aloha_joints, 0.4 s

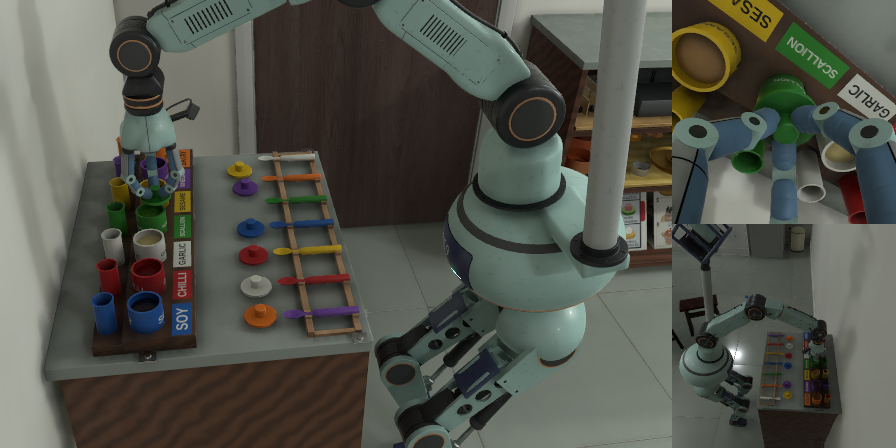R joints 3 36 70 0 64 -98, 586 -33 106, 0 -1 -100, -8 100 -1, 11, tips 0 -12 145, 12 7 146, -12 7 145. Torso joints 224. Base. Camera 508 1052 776, -18 -80 -57, -98 19 4
[0.053, 0.636, 1.226, 0.003, 1.111, -1.703, 0.08, 0.000, -0.012, 0.145, 0.012, 0.007, 0.146, -0.012, 0.007, 0.145, 0.224, 0.000, 0.000, 0.000]

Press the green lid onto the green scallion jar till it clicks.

[0.046, 0.668, 1.172, 0.004, 1.126, -1.697, 0.18, 0.000, 0.014, 0.128, -0.021, -0.012, 0.116, 0.021, -0.012, 0.116, 0.224, 0.000, 0.000, 0.000]
